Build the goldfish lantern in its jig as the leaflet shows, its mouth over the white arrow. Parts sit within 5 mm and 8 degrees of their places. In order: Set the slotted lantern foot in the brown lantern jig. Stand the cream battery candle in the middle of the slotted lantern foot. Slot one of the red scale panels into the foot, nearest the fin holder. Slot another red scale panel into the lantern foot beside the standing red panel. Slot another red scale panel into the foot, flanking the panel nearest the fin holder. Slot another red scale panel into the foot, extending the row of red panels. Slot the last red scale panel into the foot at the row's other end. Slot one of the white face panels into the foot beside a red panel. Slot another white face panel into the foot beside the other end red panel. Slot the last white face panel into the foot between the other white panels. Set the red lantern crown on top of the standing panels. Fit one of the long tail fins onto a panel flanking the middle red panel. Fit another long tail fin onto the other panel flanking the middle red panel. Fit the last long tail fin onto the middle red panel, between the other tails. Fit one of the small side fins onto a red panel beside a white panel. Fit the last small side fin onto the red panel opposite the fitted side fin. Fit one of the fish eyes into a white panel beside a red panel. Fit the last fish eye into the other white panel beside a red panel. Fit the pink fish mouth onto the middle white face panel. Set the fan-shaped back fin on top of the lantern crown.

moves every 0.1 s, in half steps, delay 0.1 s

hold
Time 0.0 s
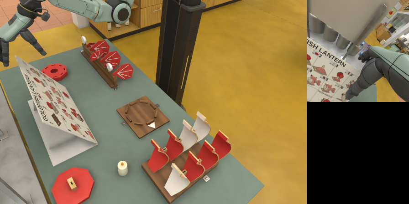C547 R382631424500600500416500446115t519487648i527625649m505626650r484626645e467610492

R500490500
R500476500
R500476500
hold
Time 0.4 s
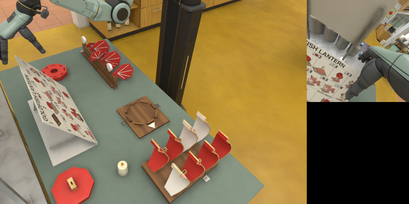C547 R382628424500600500416500446115t519487648i527625649m505626650r484626645e466609491

hold
hold
B500500503
B500500511
B500500522
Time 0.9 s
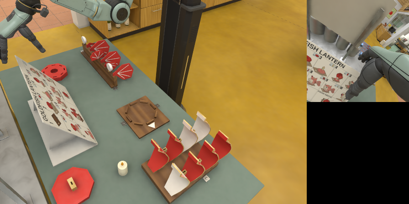C547 R383628423500600500416500445115t519487648i527625649m505626650r484626645e466609491

B500500533
R502500496 B500500543
B500500550
B500500556
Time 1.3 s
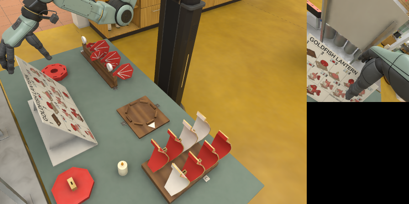C547 R398628406500600500424500435115t519487648i527625649m505626650r484626645e472609484

B500500560
R502498499 B500500561
B500500561
B500500559
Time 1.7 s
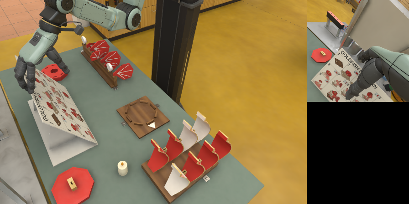C547 R425627384500600500438500422115t519487648i527625649m505626650r484626645e482609475

B500500555
B500500549
R498500502 B500500541
B500500532
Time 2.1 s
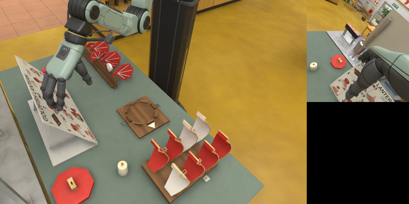C547 R448627371500600500450500413115t519487648i527625649m505626650r484626645e491609469

B500500521
R498500500 B500500510
R496500502 B506500502
B518500500
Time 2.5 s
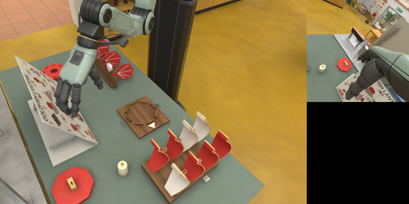C547 R455627368500600500454500411115t519487648i527625649m505626650r484626645e494609468

B531500499
B540500499
B541500500
B534500500
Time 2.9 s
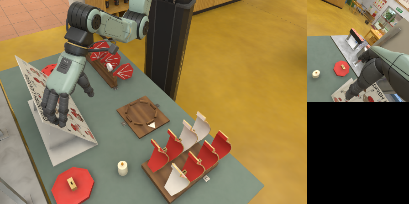C547 R448627356500600500454500411115t519487648i527625649m505626650r484626645e488609458

B521500500
B507500498
B500500493
B499500484
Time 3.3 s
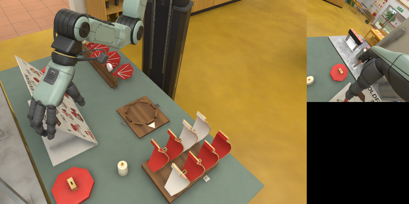C547 R443628349500600500453500411115t519487648i527625649m505626650r484626645e483609448

B500500474
R493504495 B500500466
R494502499 B500500459
B500500452
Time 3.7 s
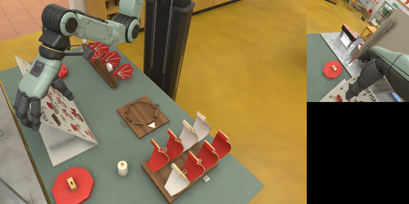C547 R427628357500600500445500417115t519487648i527625649m505626650r484626645e477609452

B500500446
B500500442
B500500438
R497502499 B500500436
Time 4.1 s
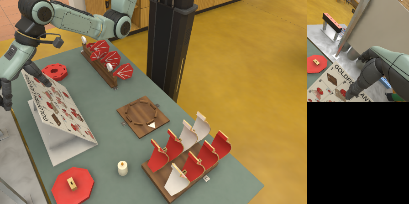C547 R404627373500600500433500426115t519487648i527625649m505626650r484626645e469609457

B500500435
B500500436
B500500437
B500500440
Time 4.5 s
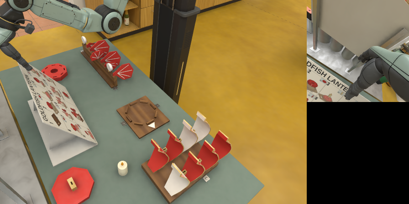C547 R375627400500600500418500443115t519487648i527625649m505626650r484626645e457609470

B500500444
B500500450
B500500456
B500500463
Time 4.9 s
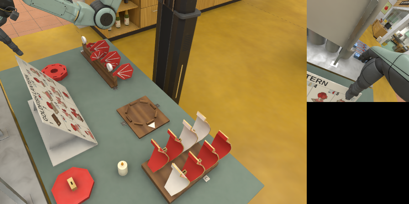C547 R360627421500600500411500455115t519487648i527625649m505626650r484626645e451609477

R502500499 B500500471
B500500479
B500500488
R503500497
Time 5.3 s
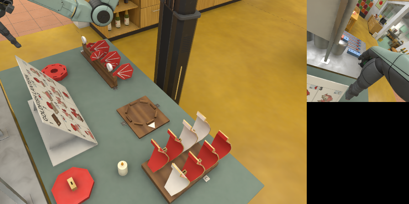C547 R354628434500600500407500462115t519487648i527625649m505626650r484626645e448609483

hold
hold
hold
hold
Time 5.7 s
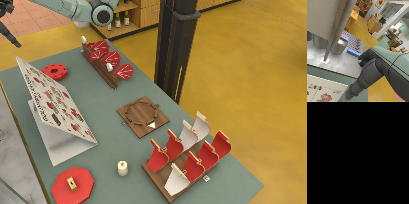C547 R354628434500600500407500463115t519487648i527625649m505626650r484626645e448609484

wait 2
Ri501500500m501500500r500482501
Ri503500500m502500500r500449490
Rm502500500r502428457
Rm502500500r503447439
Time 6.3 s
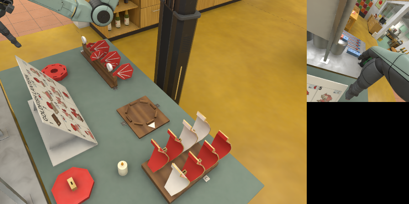C547 R354628434500600500407500463115t519487648i529625649m507626650r484585640e448609484

Rr502479450
Rr501498477
hold
R501500501t500501500i500496501m500499500
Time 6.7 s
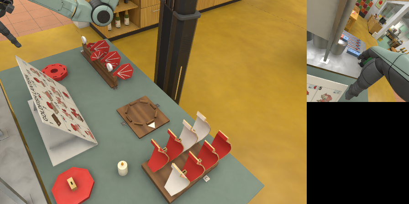C547 R354627434500600500407500463115t519487647i530625649m508626650r486548581e448609484

R504498518t500504501i500493501m500495500
R507496541t500507501i501491500m500492500
R509504569500498503500t500509501i501491500m500490500
R514518591t500510500i500490500m500490500
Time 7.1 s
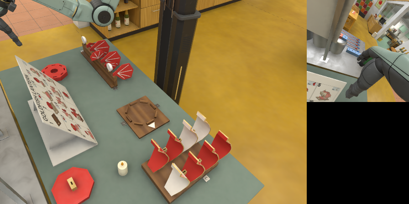C547 R354627438500600500407500463108t520491648i530617650m508621650r487548580e450611486

R516534599t500510500i500490500m500490500
R518548595500500503500t500511500i500490500m500490500
R518566578t500511500i500490500m500489500
R519584560500498503500t500511500i500495500m500489500
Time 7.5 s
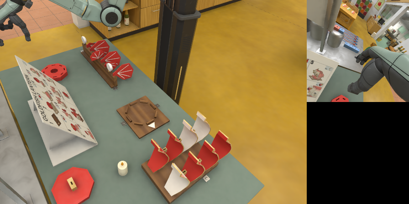C547 R358634459497600500408497462082t520505649i531604650m508607650r487548580e459616496

R518594550500498503500t500509500i500495500m500495500
R517600545500498503500t500503500i500496500m500495500
R514600545497496503500t500503500
R511598548497496503500t500503500i500498500m500497500r500500499
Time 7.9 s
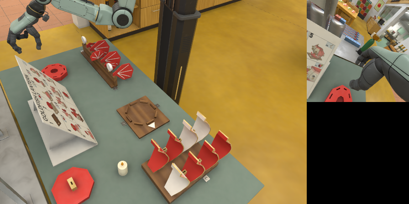C547 R362657472496600499409495460061t520516649i531596650m508597650r487548580e474621503

R505598545499500504500t500499500m500499500
R501598541499504504500t499500500
R498594533500506503500
R494588523500506503500t500501500
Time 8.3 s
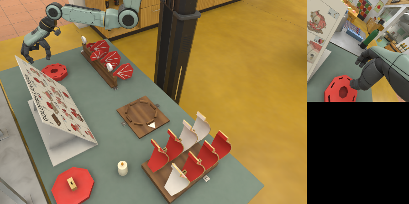C547 R363676480494600497409493460059t520517649i531595650m508595650r487548579e478622505

R496568513
R499544504501502501500
R499522499
R499508499
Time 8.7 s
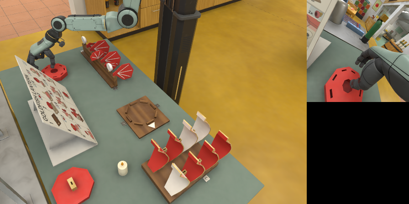C547 R362691484493600497408492462058t519517649i531594650m508595650r487548579e477622506

hold
R500500500
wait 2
R500508500
R500518500
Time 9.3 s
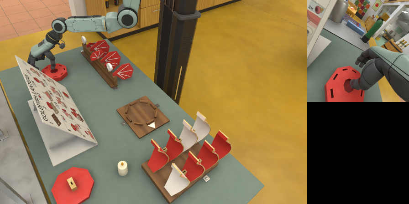C547 R362693484493600497408492463058t519517649i531594650m508595650r487548579e477622506

R500524500500502500500
R500524500t500502500i500498500m500498500
R500520500t500505500i500495500m500495500
R500514500i500495500m500495500
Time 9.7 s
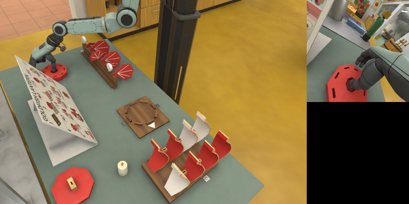C547 R362698484493600497407492463056t519518649i531593650m508594650r487548579e475622506

R500508500t500505500i500495500m500495500
R500504500t500504500i500495500m500495500
R500504500t500504500i500495500m500495500
Rt500500499i500499500m500499500
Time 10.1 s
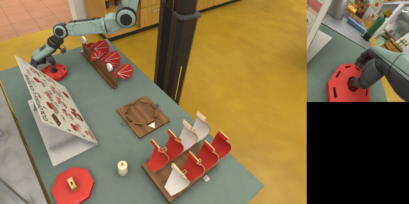C547 R362699484492600497407492463045t520523649i531588650m508588650r487548579e475622505

Rt500506499i500497499m500498499r500500499
R501502499t501513498i499494499m500495498r500500497
Rt501519496i499491498m500492497r500500496
hold
R500498500i499490498m500491498r500500497
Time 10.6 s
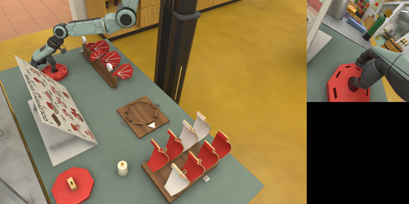C547 R362700484493600497407492463041t519526648i531586650m508586649r487548576e475622505

R506480497t502517497r500500497
R514462492500500497500r500500497
R538450476501502493500r500501497
R561444459503504489500
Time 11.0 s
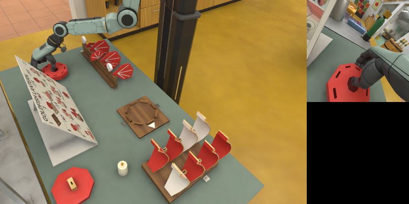C547 R364694482494600498407494464041t520525649i531585650m508586650r487548572e480622505

R575446451504504487500t501518496i499491498r500501497
R578448448504504487500
R581454445504504487500
R580458444503504489500r500502498
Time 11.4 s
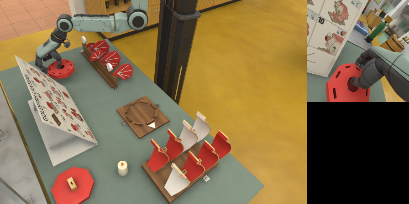C547 R379684473501600500406501466041t520525649i531585650m508585650r487550569e489623505

R581462443501502490500
R584464440501502490500
R584472437503502492500
R584478434
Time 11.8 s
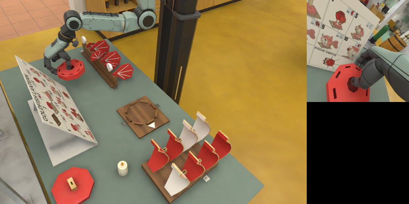C547 R400674459508600503405508469041t519525648i531585650m508585650r487552567e500623509

R582486433
R582494433501498499500
R578500434501498501500
R575504437500498506500
